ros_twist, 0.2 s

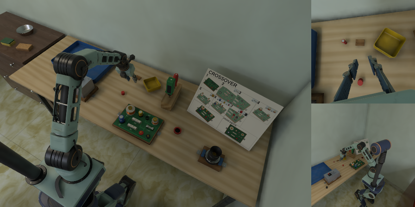R 661 91 80, 36 4 -93, 15 -99 2, 40. Base. Camera -67 -461 1010, 54 27 -80, 46 -89 1

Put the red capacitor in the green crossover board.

twist: {linear: {x: 0.160, y: 0.163, z: 0.005}, angular: {x: 0.00, y: -0.05, z: 0.24}}
gripper: {position: 0.040}
cmd_vel: {linear: {x: 0.000, y: 0.000}, angular: {z: 0.00}}
